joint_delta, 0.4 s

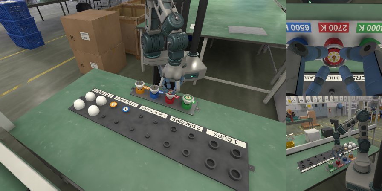R joints 83 -100 0 135 0 46 4, 333 -86 88, 0 0 -100, 97 23 0, 36, tips 0 -29 157, 27 0 156, 0 26 156, -27 0 156. Torso joints 538. Base. Camera 926 -265 575, -75 3 -66, 7 100 -3

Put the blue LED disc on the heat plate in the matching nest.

R521562478468500553417511t500496501i507500502m500507501r493500501 B500500500
